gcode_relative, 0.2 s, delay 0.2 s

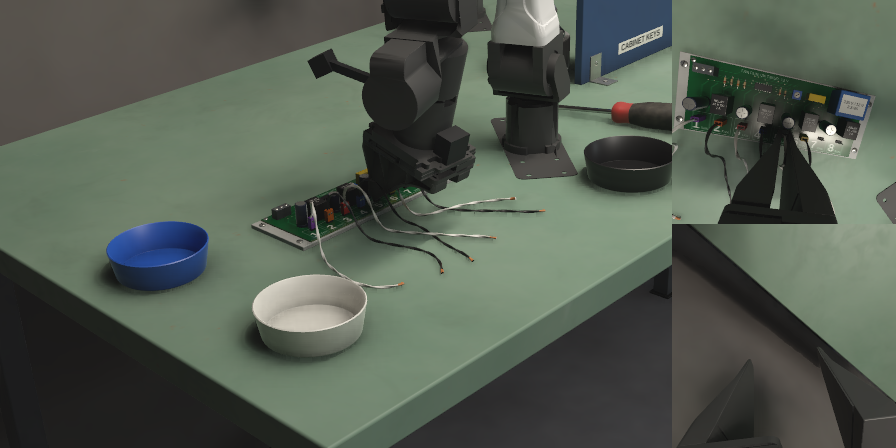R 301 -244 127, 0 -2 -100, -6 100 -2, 75. L 252 445 25, 17 -20 -96, -75 -67 1, 7. Camera 297 1539 503, 0 -90 -43, -100 3 -7

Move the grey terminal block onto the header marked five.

T2 G91 G1 X0.0 Y0.0 Z0.0 A0.0 B0.0 C0.0 S18.2
